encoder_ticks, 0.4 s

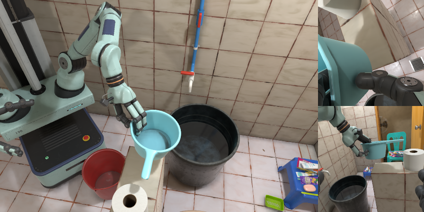R joints -6 0 -11 120 60 61 -33, 559 -105 991, 50 85 -19, 82 -53 -21, 152, tips 0 -92 177, 15 90 178, -15 90 178. L joints 20 28 51 80 147 -79 -101, 723 223 916, 50 -1 -87, -80 -38 -46, 0, tips 0 -12 158, 15 -34 180, -15 -28 179. Torso joints 202. Camera 1227 -21 1644, -54 40 -74, 58 82 1
1979,2043,1928,3417,2728,2742,1673,152,0,-92,177,15,90,178,-15,90,178,2279,2372,2626,2956,3724,1152,896,0,0,-12,158,15,-34,180,-15,-28,179,202

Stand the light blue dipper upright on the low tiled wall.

1979,2042,1928,3417,2729,2741,1673,152,0,-92,177,15,90,178,-15,90,178,2380,2387,2722,2982,3732,1222,651,0,0,-23,150,15,-12,174,-15,-12,174,202
